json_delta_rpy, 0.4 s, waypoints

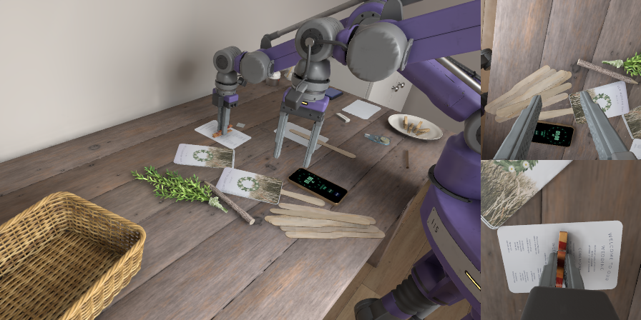R 541 -549 17, 0 0 -100, 66 -75 0, 10. L 412 -139 197, 2 4 -100, 90 -44 0, 53. Camera 590 439 576, -10 -82 -56, -99 5 10

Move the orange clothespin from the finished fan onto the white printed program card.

{"right": {"position": {"x": 0.1, "y": 0.1, "z": 12.0}, "rotation": {"roll": -0.3, "pitch": 0.0, "yaw": -0.2}, "grip": 0.29}, "left": {"position": {"x": -11.0, "y": -19.4, "z": -20.0}, "rotation": {"roll": 0.7, "pitch": 0.0, "yaw": -13.2}, "grip": 0.60}}
